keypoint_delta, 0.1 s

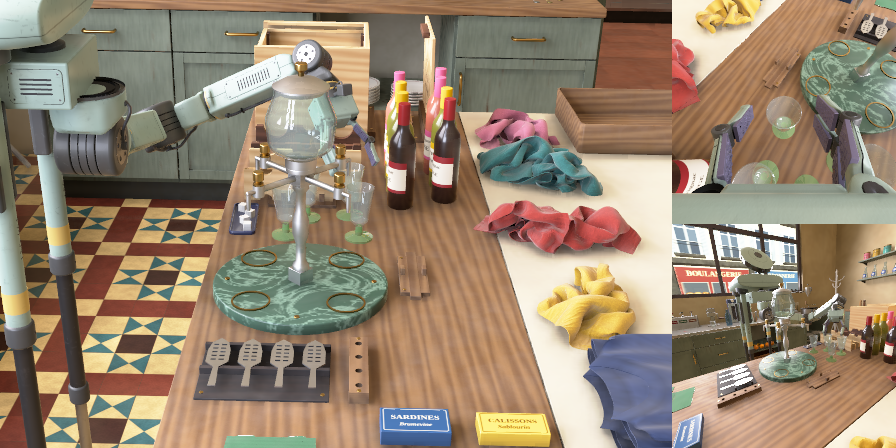R 48 699 1829, 36 67 -65, -87 0 -49, 78. Base. Camera 858, 1 42 91, 100 -2 0

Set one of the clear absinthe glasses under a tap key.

R504521491 B500500500
